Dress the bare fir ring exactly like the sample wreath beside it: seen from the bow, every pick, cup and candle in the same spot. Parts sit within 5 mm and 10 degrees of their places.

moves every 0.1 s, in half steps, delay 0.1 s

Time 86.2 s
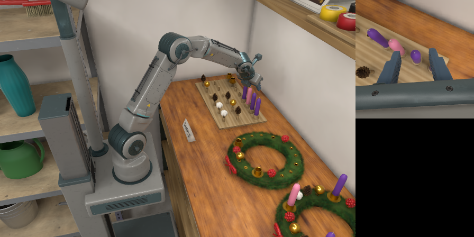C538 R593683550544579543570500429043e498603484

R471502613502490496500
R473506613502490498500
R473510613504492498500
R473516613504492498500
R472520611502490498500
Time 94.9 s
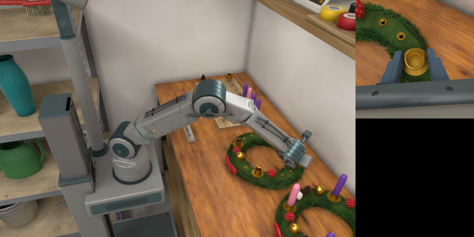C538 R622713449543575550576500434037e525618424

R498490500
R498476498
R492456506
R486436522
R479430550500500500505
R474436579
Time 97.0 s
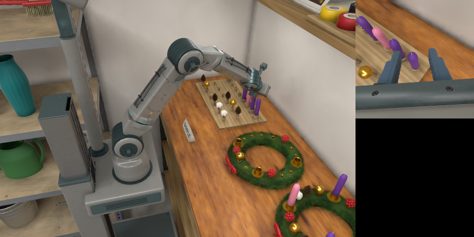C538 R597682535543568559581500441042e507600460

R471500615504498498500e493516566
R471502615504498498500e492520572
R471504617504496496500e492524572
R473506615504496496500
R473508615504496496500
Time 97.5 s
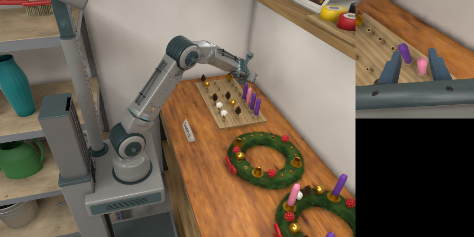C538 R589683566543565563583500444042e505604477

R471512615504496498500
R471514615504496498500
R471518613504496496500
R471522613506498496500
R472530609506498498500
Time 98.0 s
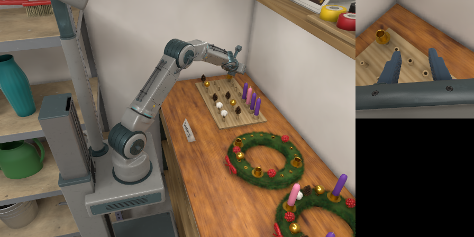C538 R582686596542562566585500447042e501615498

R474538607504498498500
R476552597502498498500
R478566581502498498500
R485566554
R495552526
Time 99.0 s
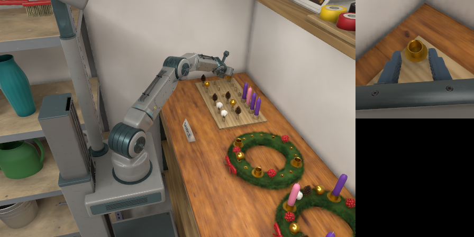C538 R574706625542559569586500448042e498641519

hold
hold
R500498498
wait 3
R506506506
R512514516
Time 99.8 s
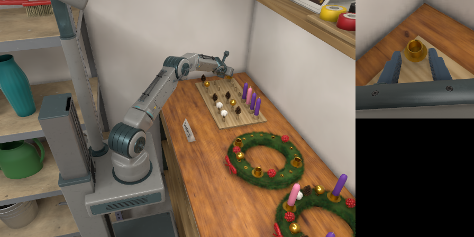C538 R574706625542559569586500448042e498641519

R517524526
R519526532
R519524528
R512518520
R506508510
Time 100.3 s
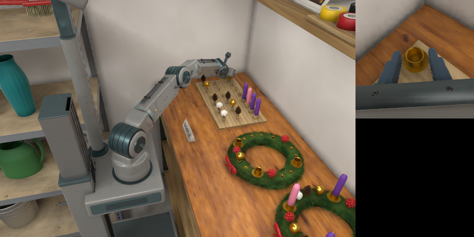C538 R578711631542559569586500448042e500656524

hold
hold
R502498500502500500484
hold
R500500500
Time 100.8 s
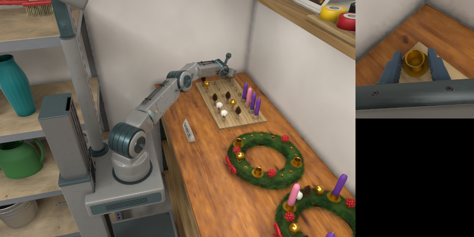C538 R578712633542559569586500448027e501660524

hold
R498498500
R500486500
R500470498
R502448498
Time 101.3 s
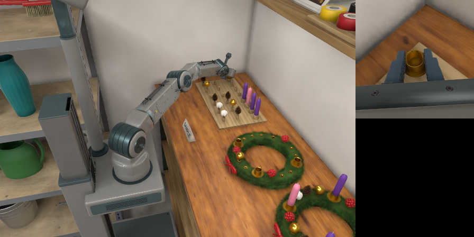C538 R578711633542559569586500448028e501660524

R502436492
R509422474e490436488
R517418450
R526422427
R530434413
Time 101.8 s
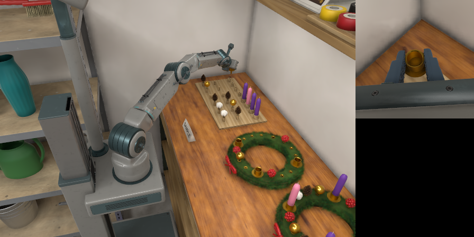C538 R580694628542558570586500448028e499646521

R532444405
R532450403
R534456401
R534460399
R534462397
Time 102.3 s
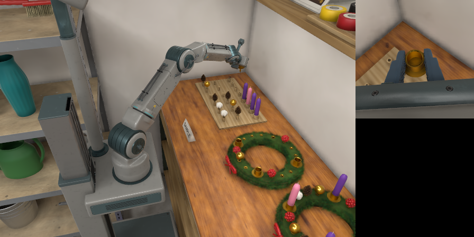C538 R589680604542558570586500448028e503623504

R532466397
R530472395e508456432
R528476393
R524482391
R522490389
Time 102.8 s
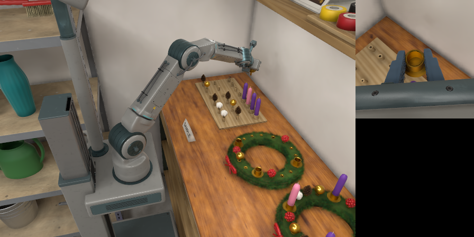C538 R597671576542558570586500448028e506610484

R517498388
R513504388
R509512388
R507518388e499482438
R504524390e499484442
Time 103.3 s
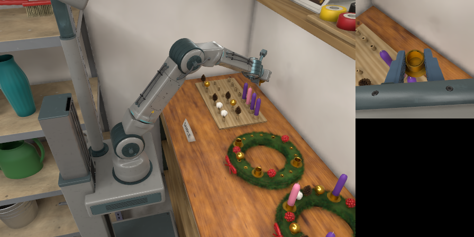C538 R601671547542558570586500448028e508602464

R500530392
R498534392
R496540394
R494542396
R494544396
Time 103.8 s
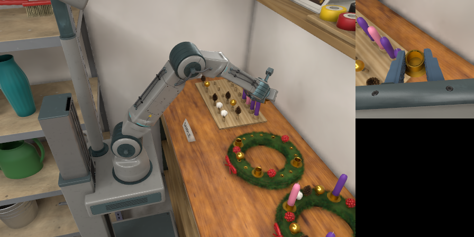C538 R602679519542558570586500448028e508599449

R494544394
R494544396
R494548406
R494550418
R497546446
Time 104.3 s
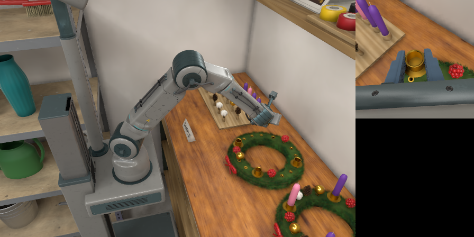C538 R600691492542558570586500448028e510601436

R499536472
R498520492
hold
hold
R500498500
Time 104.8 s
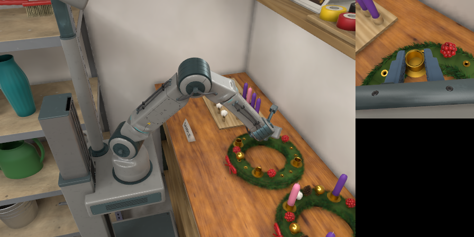C538 R600699485542558570586500449028e513604431

hold
hold
R512502510
R522506520
R535510529
R539512531
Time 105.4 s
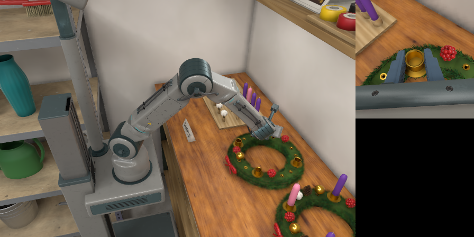C538 R602699487542558570586500449028e514605432

R535520529
R524530519
R512536510
R504538502
R500538500e516520502
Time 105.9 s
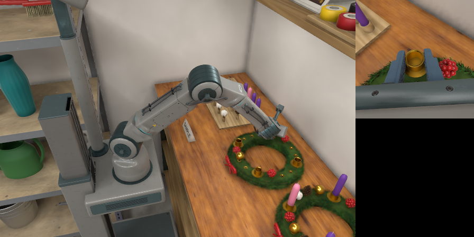C538 R609705493542558570586500449028e522612434

R500532500e514518502
R498520502
R500506500
hold
hold
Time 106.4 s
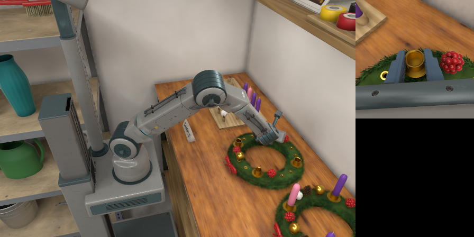C538 R609712493542558570586500448027e525616434

R500502500498500500510
hold
hold
hold
R500492498
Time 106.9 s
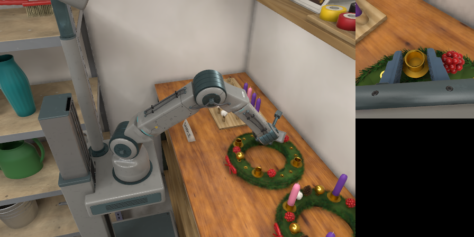C538 R609712493542559569586499449037e525616434

R498480496
R488466500500500502500
R472458511498500502500
R449460529492500506500
R427472546482500510500
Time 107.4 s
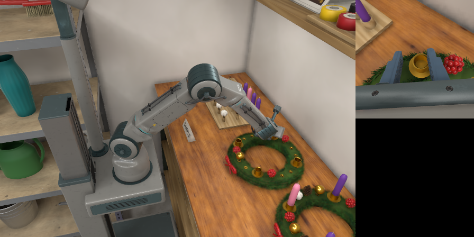C538 R606705494541560568586500448037e521611435

R413484558474500515508
R409492562470500517500
R411498562470500519500
R411502564470500519500
R411504564470500519500
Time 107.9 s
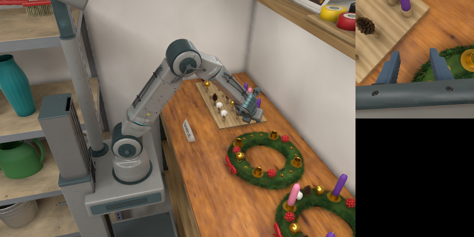C538 R583702509532579552586500449045e505598452

R411502564470500519500
R413500562472500519500
R417502560476500515500
R431502550484500510500
R451502535492500506500
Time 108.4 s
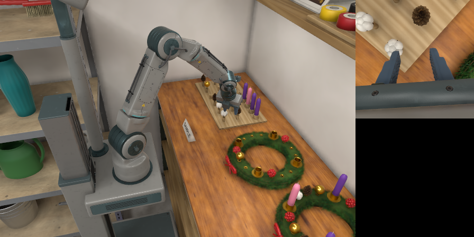C538 R561703525519593532586499449045e490593473

R474500519
R490500508
hold
hold
hold
hold
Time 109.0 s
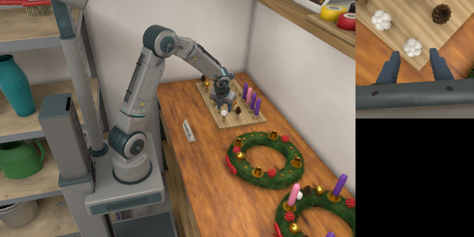C538 R556703528518594530586500449045e486593476

R500510504
R500522508
R502536512
R504542514
R504538514
R504528510
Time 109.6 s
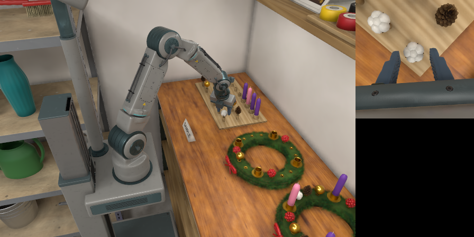C538 R556709530517594530586500449045e490596479

R502514504
hold
hold
R500500500500500500483
hold
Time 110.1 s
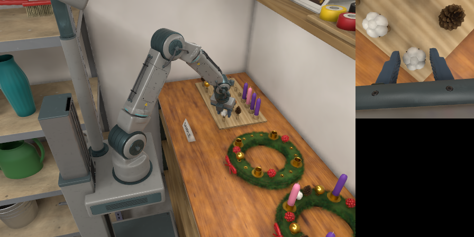C538 R557713532518594530586500449045e492598481

hold
hold
R500498500
R500486500
R500470500
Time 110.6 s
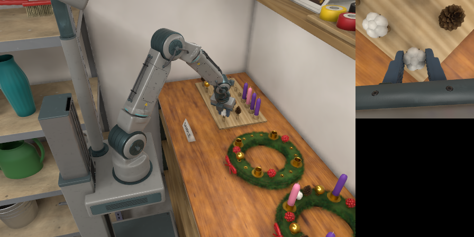C538 R557713532517594530586500449032e492598481

R502454498
R506444494e472482493
R525446477498498500500
R547450459500494500500
R569464438500488500500
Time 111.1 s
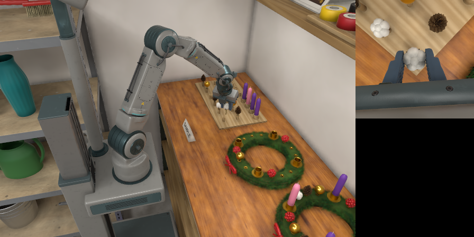C538 R560700529517594529586500450032e487594478

R578474430500484500500
R580484428500480500500
R580488428500478500500
R582488424500478500500
R580490426500480500500
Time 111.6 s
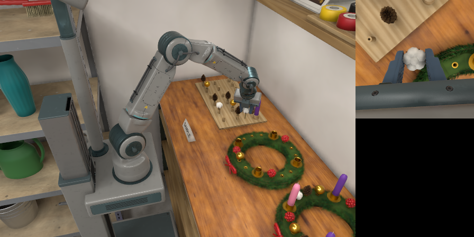C538 R580695511512594532594500465032e498597470

R580492426500480500500
R582494426502480500500
R582494426502478500500e565550473
R582496426500478498500
R580500428500480498500
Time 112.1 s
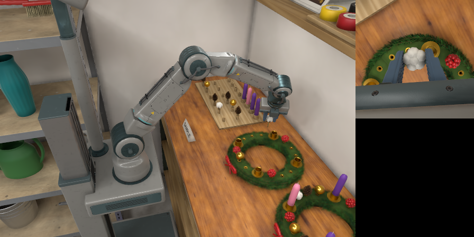C538 R602693491505594534599500483032e515607462

R580508428500480500500
R576520432500484500500
R567530440500488500500
R543532461500494498500
R522528480
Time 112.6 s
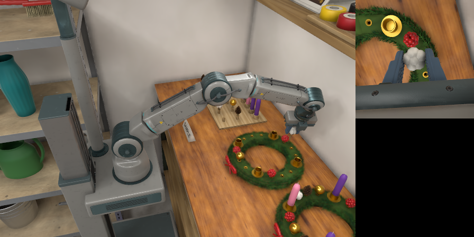C538 R621697474500594534600501498032e533627453

R508516496
R502506502500500500500
R500502502
R498500500
R498500498
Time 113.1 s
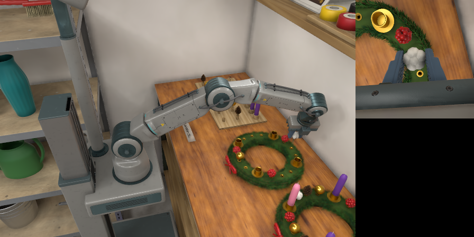C538 R623700473501594534600500498032e536632451

R500510496
R500522496
R500530496
R500532498
R500536500
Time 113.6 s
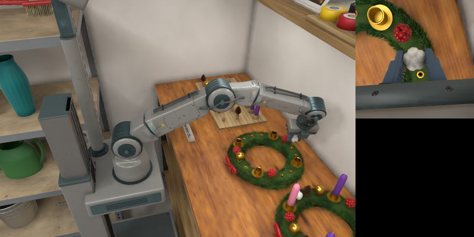C538 R623705472501594534600500498032e536633451

R500540500
R500538500
R500530500
R500516500
hold
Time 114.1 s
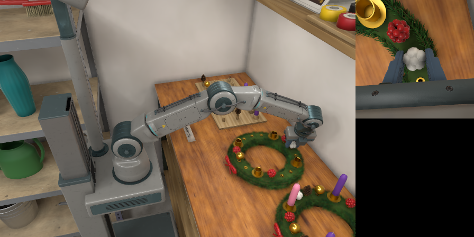C538 R623714473501594534600500498032e537636451

hold
R500504500500500500510
R500504500500500500509
R500502500
hold
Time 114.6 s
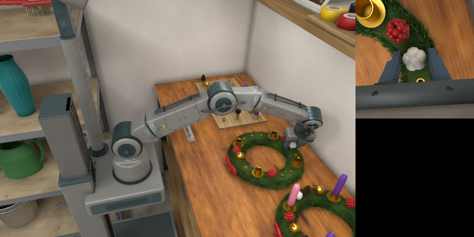C538 R623714472501594534600500498041e538636451

R500490498
R500480494
R494464492
R486450498
R472444519500504500500
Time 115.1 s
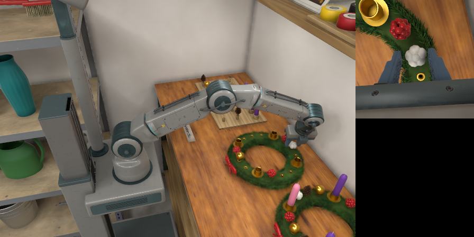C538 R622709471501594534600500498041e537634450

R455450545500510500500e457430533
R441464565500514500505
R438476579500516500500
R436484583500518500500
R436490583498520502500
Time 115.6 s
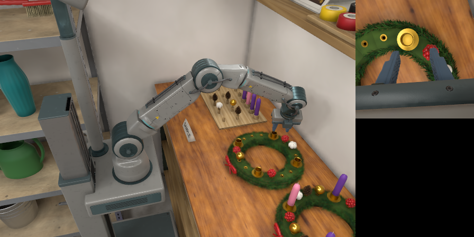C538 R609699486505594534599499488046e525617458

R436494583498520502500
R438498585500518500500
R438498585500518500500
R438496585500518500500
R438498585500518500500e449476545
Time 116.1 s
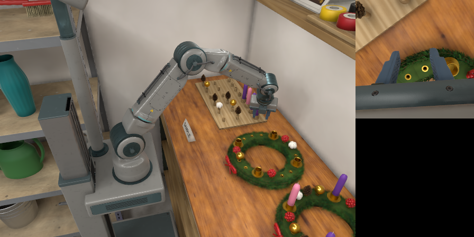C538 R592698508510594532595500470046e511605468

R438500585500518500500
R440504583500516500500
R444510577500514500500
R455518559
R473522537500504500500
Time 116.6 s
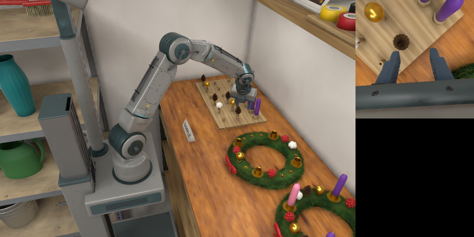C538 R577699529515594531590500457046e499601479

R488518516
hold
hold
hold
R500512502
R500524506
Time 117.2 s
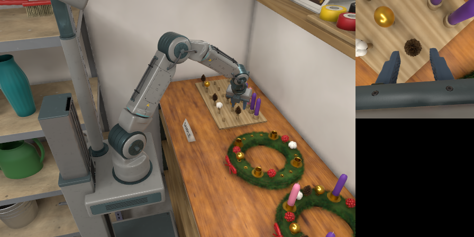C538 R574702532515594531590500456046e498601482

R500536510
R502540512
R504538512
R504528510
R502514504
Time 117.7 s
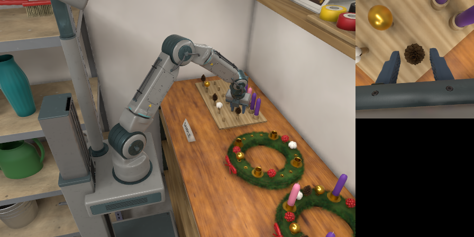C538 R574711535515594531590500456046e501605484

hold
hold
R500500500500500500483
hold
hold
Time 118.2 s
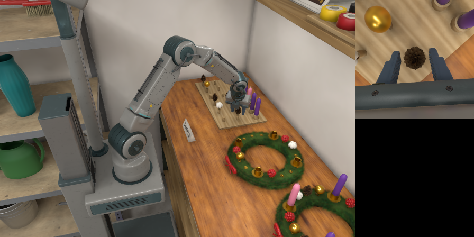C538 R575713536515594531590500456031e502606485

hold
R500496500
R500486500
R500470500
R502454498
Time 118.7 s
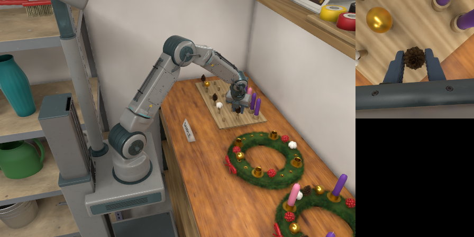C538 R575711536515594531590500456031e502606485

R506444492
R519446472500498500500e490484482
R535452447500496502500e503490474
R548464425500492502500e519496464
R556474413500488500500
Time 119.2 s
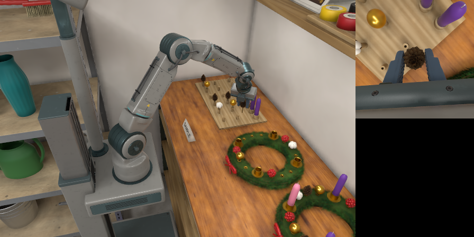C538 R580698528514594531591500458031e499602481

R560482409500486500500
R562488409500486500500
R562490409500486500500
R560490407500486500500
R560490407500486500500
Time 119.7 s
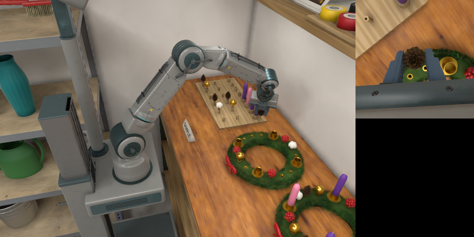C538 R596694504510594532595500469031e509604469

R560492407500486500500
R560494409502486500500e549538461
R560498409502486500500
R562502409500486500500
R560508409500486500500
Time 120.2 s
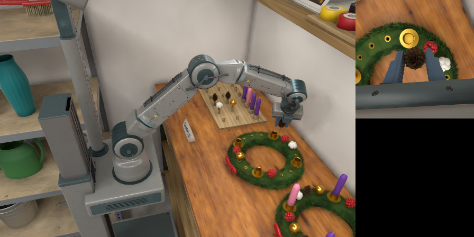C538 R612692480506594534598500482031e522613458

R556518415500490498500
R548528427500492498500
R533532451
R517530476
R504518494
